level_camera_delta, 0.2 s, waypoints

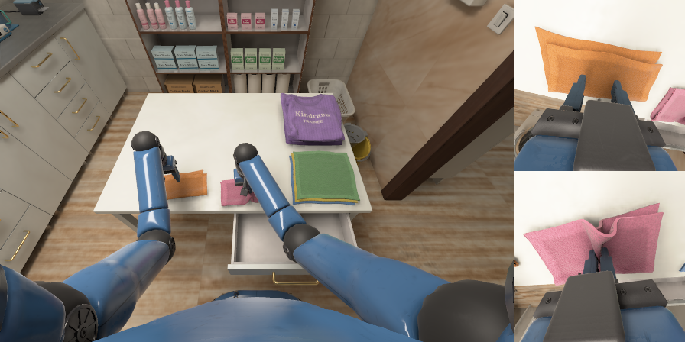R -35 761 443, 1 100 0, 99 -1 12, 10. L -344 720 466, 0 100 6, 99 -1 13, 49. Base. Head 0 55. Camera 1582, 0 82 57, 100 0 0

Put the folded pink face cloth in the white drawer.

R501503500500500500495 L500500500500500500500 B500500500
